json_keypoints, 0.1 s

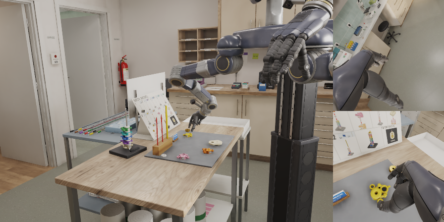R 42 -654 65, 41 -11 -91, -26 -96 0, 40, tips 15 9 125, 15 84 126, 6 43 74, -10 40 66, -21 40 60. L 363 379 499, 0 0 -100, -100 0 0, 96, tips 15 12 123, 21 -106 124, 4 -106 125, -13 -107 122, -28 -104 102. Base. Camera 831 805 565, -38 -90 -23, -92 40 -4
{"right": {"points": [-6.9, -641.4, 173.3, 50.1, -625.6, 64.7, 34.3, -683.0, 64.4], "thumb": [15.2, 9.2, 124.7], "index": [15.0, 84.2, 125.7], "middle": [6.2, 43.2, 74.0], "ring": [-9.7, 40.4, 66.2], "little": [-20.9, 39.6, 59.5]}, "left": {"points": [362.7, 378.7, 619.2, 304.8, 378.6, 499.1, 420.8, 378.6, 499.2], "thumb": [15.1, 12.0, 123.1], "index": [21.1, -105.7, 124.2], "middle": [4.0, -106.2, 125.3], "ring": [-12.5, -106.9, 121.6], "little": [-28.1, -104.4, 102.2]}, "base": [0.0, 0.0, 0.000]}

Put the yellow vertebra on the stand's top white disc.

{"right": {"points": [5.3, -644.9, 155.0, 62.1, -629.2, 46.4, 46.5, -686.4, 46.2], "thumb": [15.3, 9.0, 124.9], "index": [15.0, 83.6, 125.7], "middle": [6.2, 43.3, 73.7], "ring": [-9.7, 40.6, 66.2], "little": [-20.6, 39.6, 59.5]}, "left": {"points": [362.8, 378.8, 619.3, 304.9, 378.5, 499.2, 420.9, 378.6, 499.4]}, "base": [0.0, -0.1, 0.000]}
